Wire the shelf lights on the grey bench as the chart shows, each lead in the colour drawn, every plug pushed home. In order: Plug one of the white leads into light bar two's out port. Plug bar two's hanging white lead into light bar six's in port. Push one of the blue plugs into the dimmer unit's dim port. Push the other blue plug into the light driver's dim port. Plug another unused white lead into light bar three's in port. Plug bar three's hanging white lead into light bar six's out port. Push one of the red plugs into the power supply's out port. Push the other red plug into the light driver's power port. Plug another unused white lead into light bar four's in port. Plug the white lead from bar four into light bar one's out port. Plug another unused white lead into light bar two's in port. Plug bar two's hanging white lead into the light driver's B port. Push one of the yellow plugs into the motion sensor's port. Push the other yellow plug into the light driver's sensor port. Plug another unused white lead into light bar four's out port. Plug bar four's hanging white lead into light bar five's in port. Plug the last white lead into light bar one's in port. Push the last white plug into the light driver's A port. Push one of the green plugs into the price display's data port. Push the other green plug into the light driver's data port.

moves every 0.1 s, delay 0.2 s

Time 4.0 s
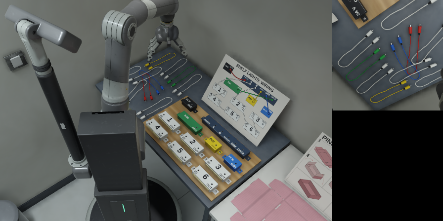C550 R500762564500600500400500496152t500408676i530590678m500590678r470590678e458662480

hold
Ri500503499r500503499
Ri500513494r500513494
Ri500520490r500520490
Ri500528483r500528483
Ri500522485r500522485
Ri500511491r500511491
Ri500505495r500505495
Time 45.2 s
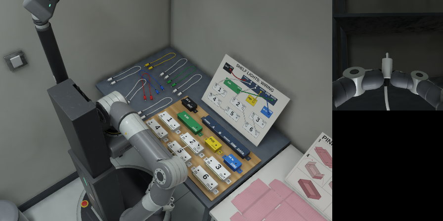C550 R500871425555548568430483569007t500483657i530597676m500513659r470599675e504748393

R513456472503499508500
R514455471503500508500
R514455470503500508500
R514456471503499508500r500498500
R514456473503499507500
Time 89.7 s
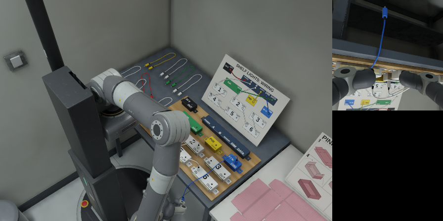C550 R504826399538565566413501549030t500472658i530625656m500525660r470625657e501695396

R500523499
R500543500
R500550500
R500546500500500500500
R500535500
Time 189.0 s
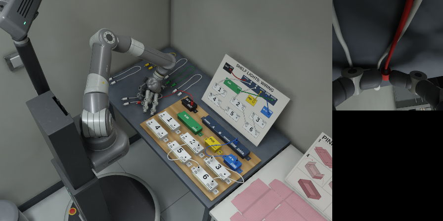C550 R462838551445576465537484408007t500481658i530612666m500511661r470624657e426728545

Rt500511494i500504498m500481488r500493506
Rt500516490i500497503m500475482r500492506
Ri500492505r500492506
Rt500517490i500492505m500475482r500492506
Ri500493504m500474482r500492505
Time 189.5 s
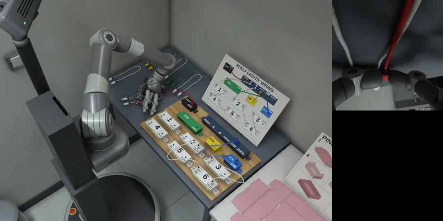C550 R462838550445576464537484409006t500481658i530610669m500511661r470617663e427728545

Ri500492504r500492505
R500504498i500492504r500492505
Ri500492505r500492505
Ri500492505r500492504
Rr500492504
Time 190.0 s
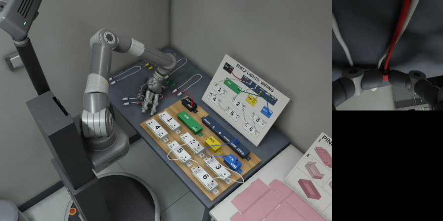C550 R463838550446576464537483409006t500482658i530606670m500511661r470606670e426728545

R500501499r500493504
R500497499
R499491499
R499483500
R500479500t500516491i500497501m500475484r500499500
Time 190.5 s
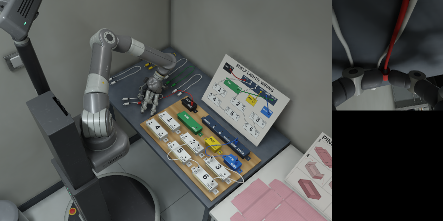C550 R463837549446576464537483409006t500482658i530603673m500511661r470596676e427726544

R500480499t500513493i500496501m500480488r500497501
R500486500t500509495i500496502m500486491r500496501
R500494500i500495502m500486491r500498501
Ri500497501r500501500
Ri500499500r500502499
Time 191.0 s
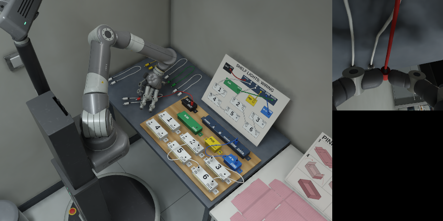C550 R463828550445576465537484409006t500482659i530596676m500511662r470592677e426720541

hold
R502495499
R505485498
R510474496
R514465494501500500500
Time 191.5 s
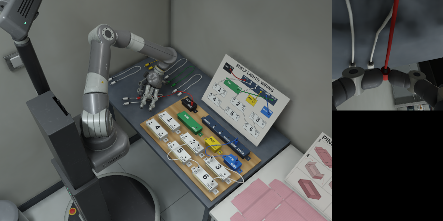C550 R464825549445576464537484409006t500482659i530593677m500511662r470593677e427718540

R520463491505498499500t500510494i500501500m500485490r500501500e507474484
R526468488511496499500t500511493m500482488e508473482
R528478487514494499500t500513492m500480486
R527489488515493498500t500514491m500478484
R525496489516493497500t500516490m500476482
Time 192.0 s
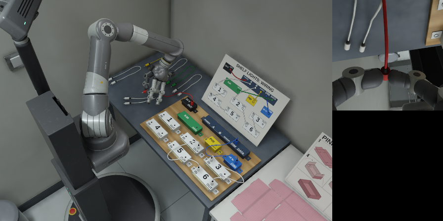C550 R476808544448581473542497409006t500482659i530595677m500511662r470595676e431703531

R524497489516493496500t500517489m500473480
R524496488516493495500
R524496488515493495500
R524497489515493495500
R525498489515493494500
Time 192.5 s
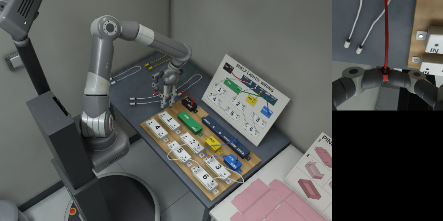C550 R489806538457590493555520419005t500482659i530595677m500511662r470594676e437693522

R524497488515493494500
R524496488515493494500
R524497488515492493500
R524498488515492492500e512490483
R524497489514493492500
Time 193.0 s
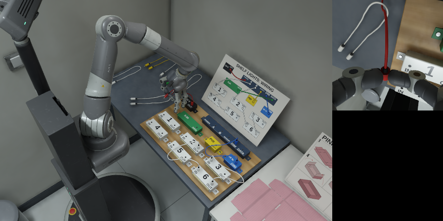C550 R503805532466593515569535437005t500482659i530595677m500511662r470594676e445686511

R524497489514493492500
R525497488514493492500
R525498488514493491500
R524498489514493490500
R524497488513493490500
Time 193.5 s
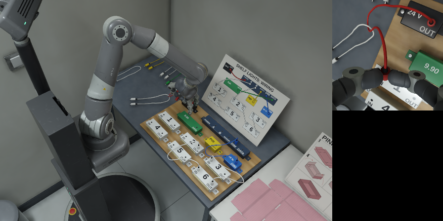C550 R517804526477590536583538458005t500482659i530595677m500511662r470594676e454682501

R524497488513494490500
R524498488513494490500
R524498488513494489500
R524498489513494489500
R524498489513494489500
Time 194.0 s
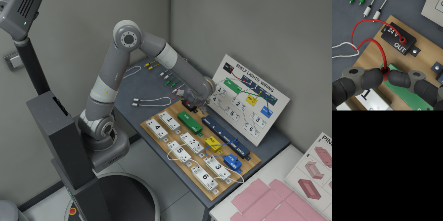C550 R531802520488582556594528479005t500482659i530595677m500511662r470594676e464682492

R525498489512494488500e522508489
R525500488512495488500
R526503488512495488500
R528511487510496489500
R528523487508497492500
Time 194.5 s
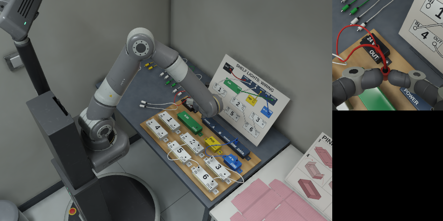C550 R545802514498569572599509495005t500482659i530595677m500511662r470594676e478686485

R523528490505499495500
R516524493
R508515496
Rt500516490m500475482
R500501500t500514491i500499500m500477484r500499500
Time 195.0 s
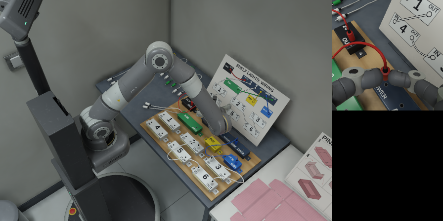C550 R556813509501563578600501498005t500482659i530595677m500511662r470594676e493698481

Rt500511494i500497501m500482489r500497501
Rt500509495m500486491
R500507500i500499500r500499500
R499519500501500501500i500501500r500501500
R500523501
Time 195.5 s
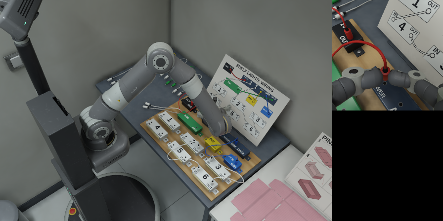C550 R556815509502563578600501498005t500482659i530592677m500510662r470592677e493699482

R501515500e508511504
R499508500
R499506500
R500505500500501500500
R500503500i500501499r500501499
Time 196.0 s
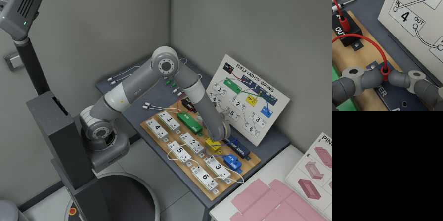C550 R556823509501562578600501498006t500482659i530594677m500510662r470593677e498704483

R499502500
hold
Rt500511494m500483489
R500501500t500512493m500481487
Rt500514492m500479486
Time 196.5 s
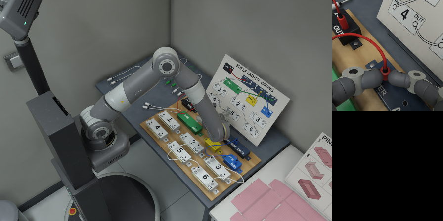C550 R556824509502562578600501497006t500482659i530594676m500510661r470594676e498705483

R500502500t500516490m500476482
R500503500t500517489m500474480
R500504500
R500505501
R500506501
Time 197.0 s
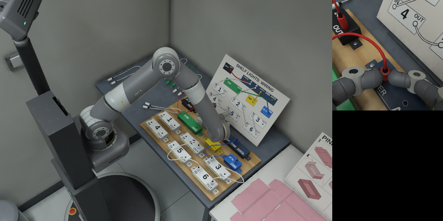C550 R556824509502562578600501497006t500482659i530594676m500510661r470594676e498705483

R500507501
R499507500
R499508500
R500508500
R500509500t500518489m500474482
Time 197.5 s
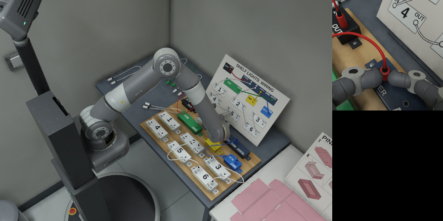C550 R556825510502562579600501497006t500481659i530594676m500510661r470594676e499706483

hold
R499506501
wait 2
R499504500
R499503500t500514492m500480488
R499502500t500505497m500493496
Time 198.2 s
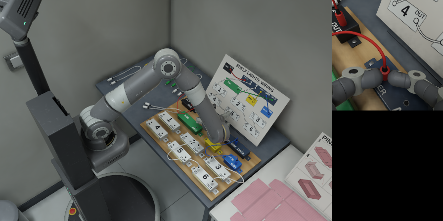C550 R556826509502562578600501497005t500481659i530594676m500510661r470594676e499706483

Rt500499500m500501500
Rt500498500m500502500
Rt500496500m500503500
Rt500494500m500504500
Rt500496500i500514493m500508500r500514493
Rt500499499i500520489r500517491
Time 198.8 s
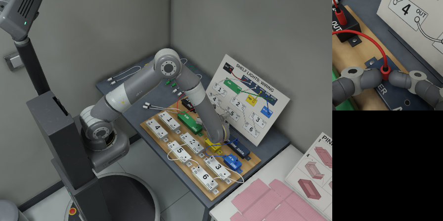C550 R556827509501562578600502497010t500479659i530594676m500512661r470594676e499707483

Rt500501499i500522486r500520488
Ri500516489r500517488
Ri500511491r500513490
Rt500501500i500506495r500508493
Ri500502498m500500499r500504496
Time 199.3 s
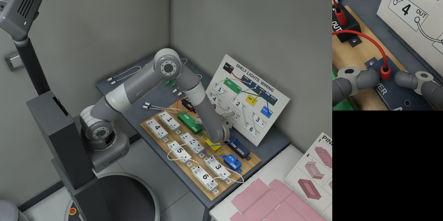C550 R556827509501562578600501497019t500477658i530620661m500520661r470618662e499706483

Rr500502498
Ri500505496
R500499499t500498500m500502500r500501500
R500490496
R500480491
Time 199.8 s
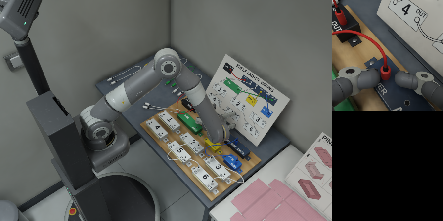C550 R556827509501562578600501497018t500478658i530623659m500519660r470624657e499706483

R499471480
R498466473
R493460480e481475489
R485456495499499501500e471470496
R473462512496500505500e461468506
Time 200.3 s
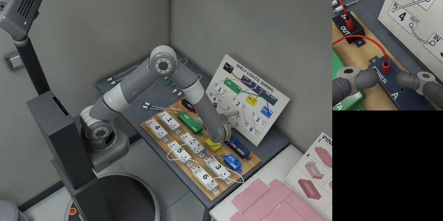C550 R555812500502562578600501496022t500476658i530625657m500521660r470625657e492695477

R464473523493502509500
R461486529490504511500
R460495530488504512500
R460498530487504512500
R460499530486505512500
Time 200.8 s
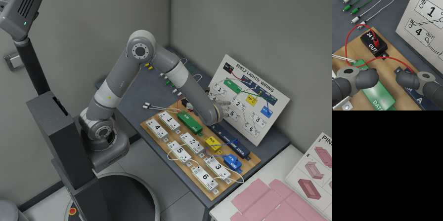C550 R538797510497571570599514490022t500476658i530625657m500521660r470625657e469680483

R460499530486506512500
R461499529486506511500e466491510
R461499529486506510500e468494510
R461499529486506510500
R461499529486506510500
